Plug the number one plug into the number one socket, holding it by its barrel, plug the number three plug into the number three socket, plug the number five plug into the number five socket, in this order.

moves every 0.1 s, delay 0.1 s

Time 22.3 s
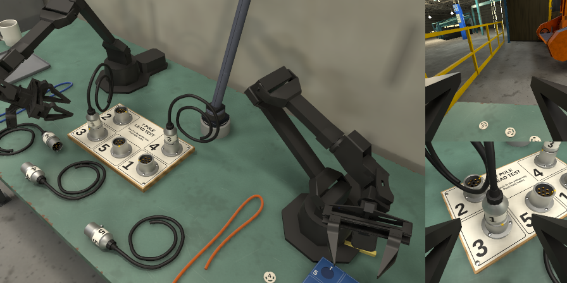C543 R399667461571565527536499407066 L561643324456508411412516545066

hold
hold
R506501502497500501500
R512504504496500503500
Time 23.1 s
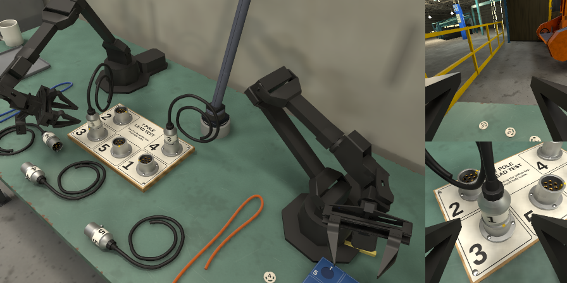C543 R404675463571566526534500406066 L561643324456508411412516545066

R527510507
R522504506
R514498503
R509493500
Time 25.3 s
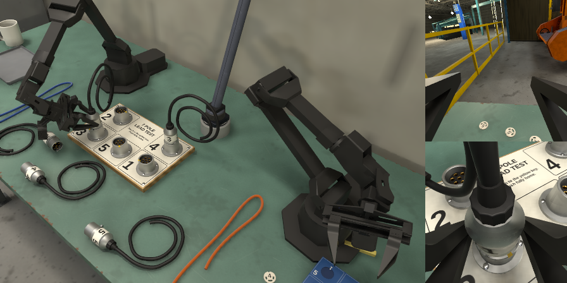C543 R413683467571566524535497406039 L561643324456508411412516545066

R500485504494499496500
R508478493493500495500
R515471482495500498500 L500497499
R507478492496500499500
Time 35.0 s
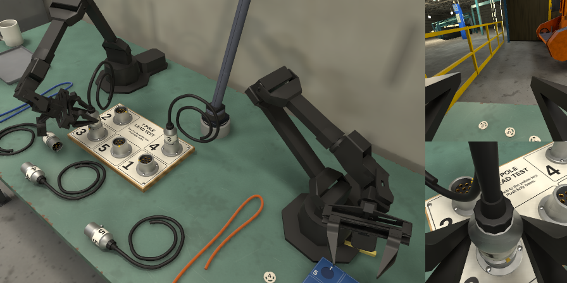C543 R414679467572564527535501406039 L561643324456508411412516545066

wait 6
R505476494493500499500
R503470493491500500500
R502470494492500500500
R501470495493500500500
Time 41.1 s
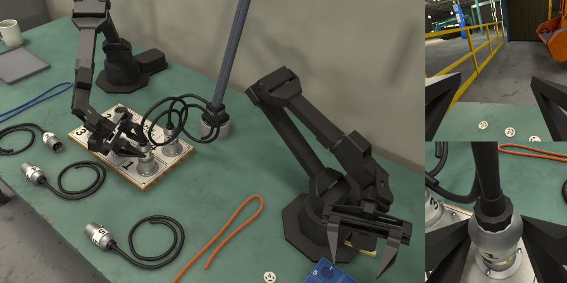C543 R458679429578558478474499403039 L561643324456508411412516545066

R503525511503497504500
R515530522499493505500
R498523508502498504500
R481515494508503502500
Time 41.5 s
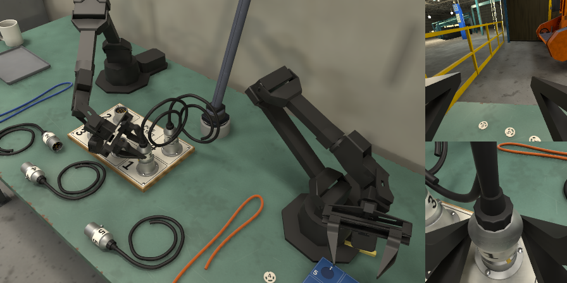C543 R459679429578558477474497403039 L561643324456508411412516545066

R496522506507498503500
R511530519502494505500
R498526506503498504500
R482521492507503503500
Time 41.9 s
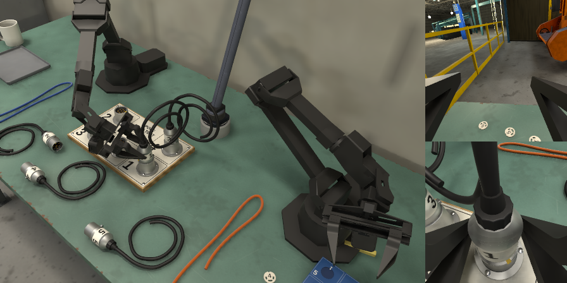C543 R459679429579558478474498403039 L561643324456508411412516545066

R496527504506498503500
R510532518501494505500
R496526504502499504500
R482520490506503503500
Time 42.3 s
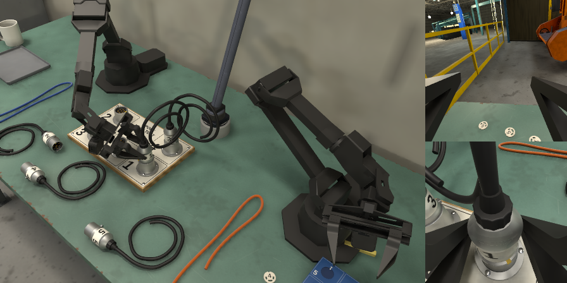C543 R459680429579558479475498403039 L561643324456508411412516545066

R496525502506499504500
R510531515501495505500
R496526503502500504500
R481521490506504503500
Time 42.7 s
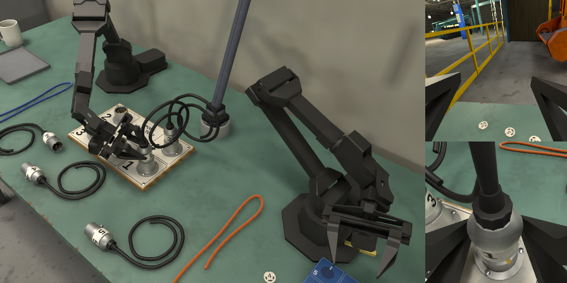C543 R459680429579558480476499403039 L561643324456508411412516545066

R495527503505500504500
R510534517500496505500
R496527504501500504500
R481521490506504503500
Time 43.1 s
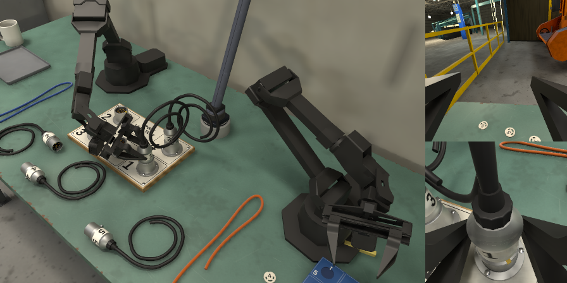C543 R459680429579558479475498403040 L561643324456508411412516545066

R495526504506500504500
R509531519501495505500
R495526506502500504500
R479520492507504503500
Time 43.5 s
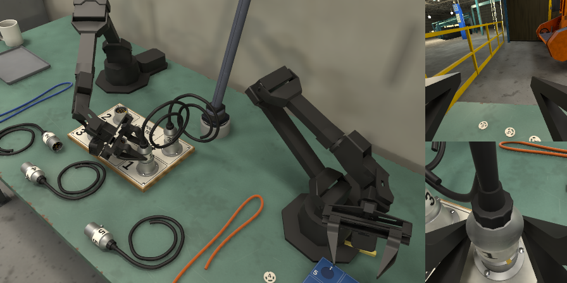C543 R459681429579558479475498403039 L561643324456508411412516545066

R495526505506499504500
R511532519502495505500
R497526506502499504500
R480520492507504503500
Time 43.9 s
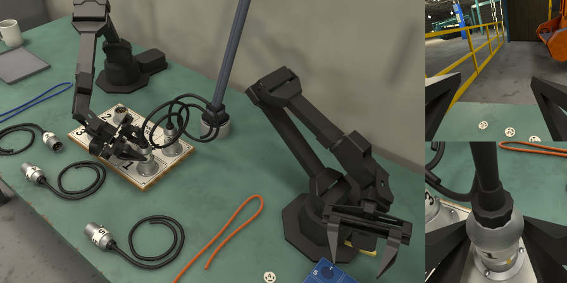C543 R459681429579558479475499403039 L561643324456508411412516545066

R486522496508503503500
R496525504505500503500
R499526506501499504500
R499526507
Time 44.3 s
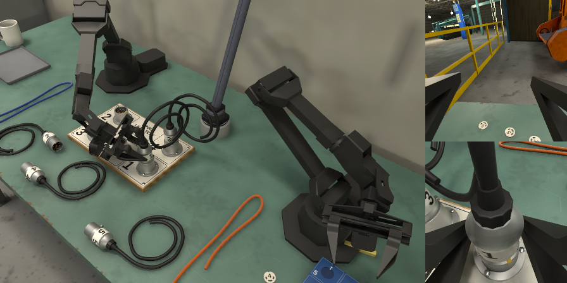C543 R459681429579558481475502403039 L561643324456508411412516545066

hold
hold
R492522501505501503500
R490521498
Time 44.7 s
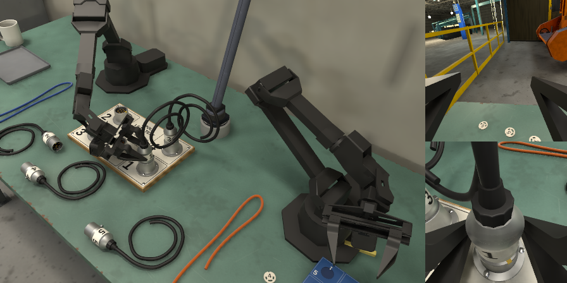C543 R459681429579557479475500403039 L561643324456508411412516545066

R503526510503497504500
R513530520500494505500
R500523506502499503500
R485516493508503502500
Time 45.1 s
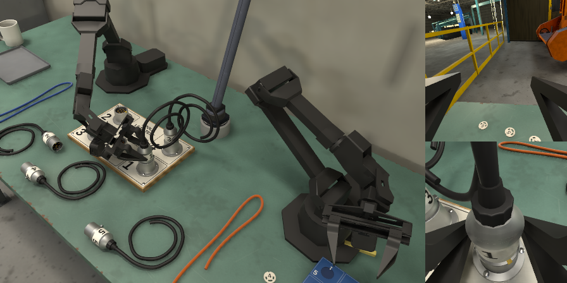C543 R459681429579557478475497403039 L561643324456508411412516545066

R498522504506499503500
R511527516501495504500
R498520506502499504500
R484513495506503502500
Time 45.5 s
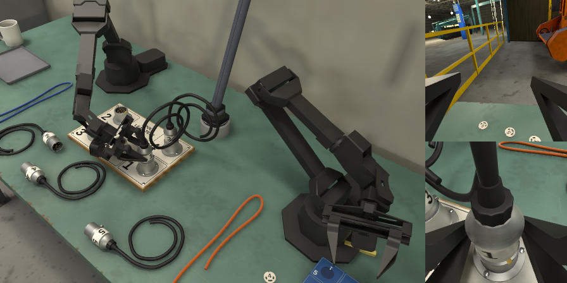C543 R459682429579557478475498403039 L561643324456508411412516545066

R498519507505499503500
R513524520501495504500
R499517509502499504500
R483511497507502502500
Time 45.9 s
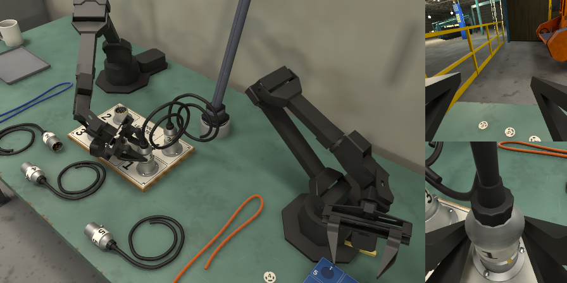C543 R459682429579557478475497403039 L561643324456508411412515545066

R495519508506498503500
R508527519502494504500
R494522506502498503500
R479517493507503502500
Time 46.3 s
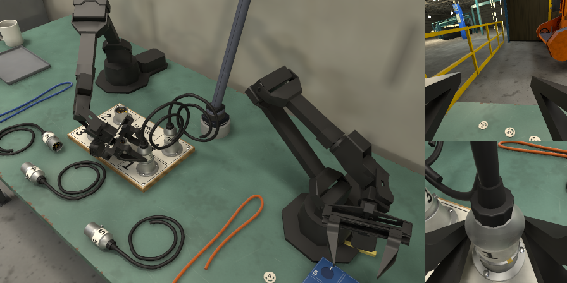C543 R459682429579557478475498403039 L561643324456508411412515545066

R492523504506499503500
R508529518500494505500
R504528514499496505500
R496524506503498505500
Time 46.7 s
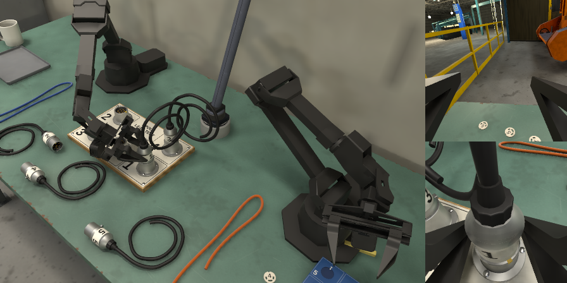C543 R459682429580557478475497403039 L561643324456508411412515545066

R494523504506499504500
hold
hold
R494522504505499503500
hold
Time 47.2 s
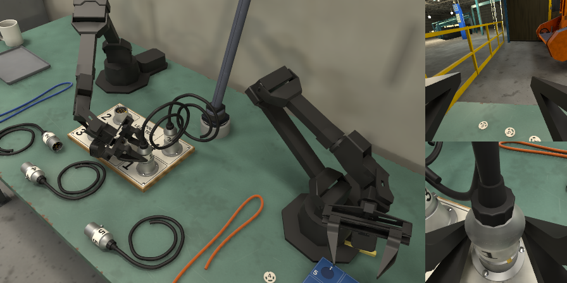C543 R459682429579557479475499403039 L561643324456508411412515545066

hold
R499499499499500501500
R502481495495500500500
R502484496496500499500
R501491498497500500500
R500493499498500500500
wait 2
R500493499498500500513
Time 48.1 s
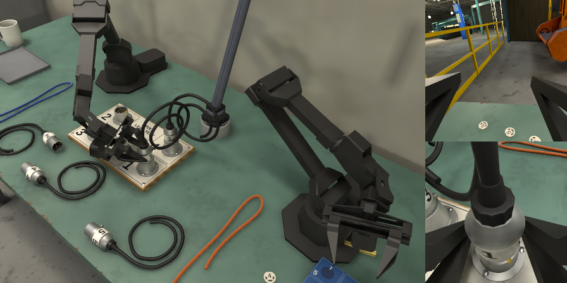C543 R459682429579557480476499403039 L561643324456508411412515545066

hold
hold
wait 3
R495489500
R490484503498500500514
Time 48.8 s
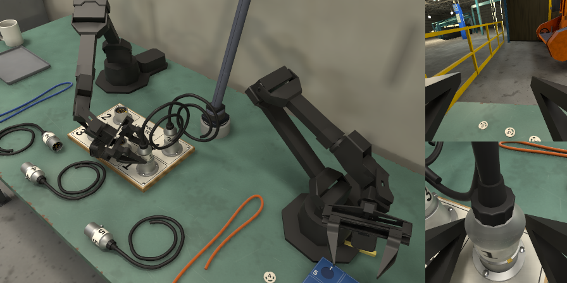C543 R459682429579557480476499403052 L561643324456508411412515545066

R483477506
R479468511497501500500
R479456520496504501500
R483450530496508502500
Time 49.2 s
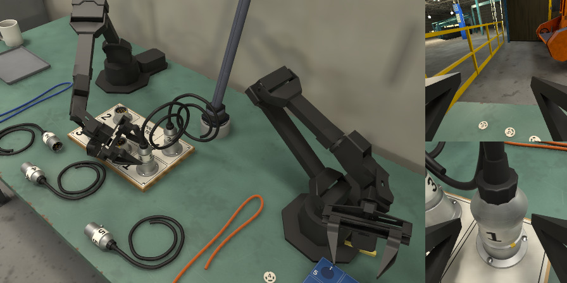C543 R454682432579558481476501403066 L561643324456508411412515545066

R495454537497512504500
R507463541497515506500
R518472543497513506500
R524478543496510504500
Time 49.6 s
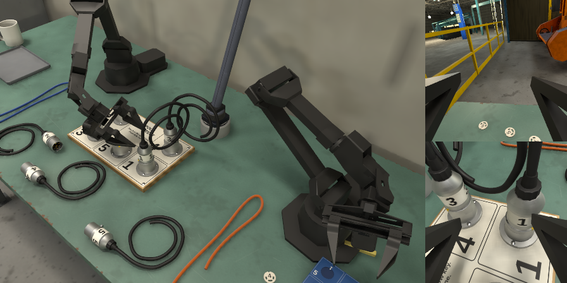C543 R453674443573562472463501407066 L561643324456508411412515545066

R524483535
R520486525
R514488514
hold
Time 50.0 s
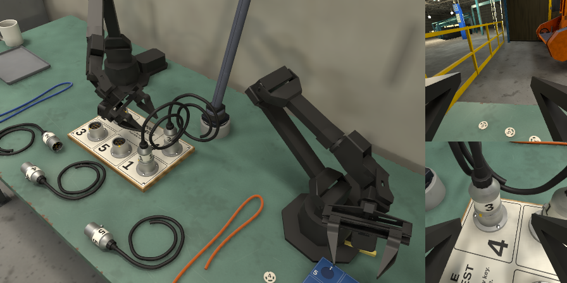C543 R459673454569564468458500409066 L561643324456508411412515545066

hold
hold
R514493494
R526502488
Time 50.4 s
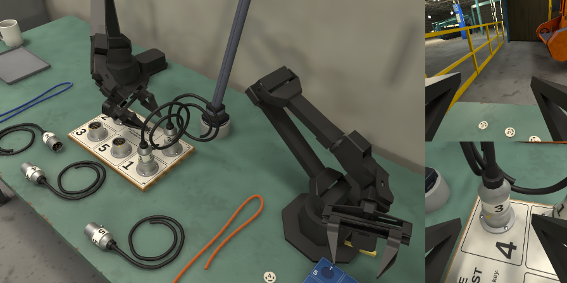C543 R460673455569564467457500410066 L561643324456508411412515545066

R535510483497500500500
R536518481
R531516483
R524512486
